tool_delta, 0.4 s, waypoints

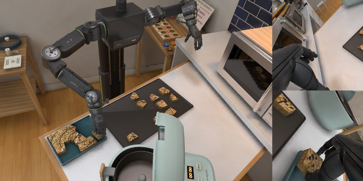R -143 934 611, -17 98 -10, 51 0 -86, 28, tips 13 10 104, 12 64 105, 5 38 54, -9 35 48, -18 35 44. L 375 694 1109, -1 100 0, -53 0 85, 81, tips 13 10 103, 18 -89 104, 3 -90 105, -11 -90 102, -24 -88 86. Base. Camera 991, 3 71 71, 100 -5 0

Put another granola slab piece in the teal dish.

R493499502500499502485t500508499i501492499m500500500r500500500l501499501 L499500500500499500500 B500500500
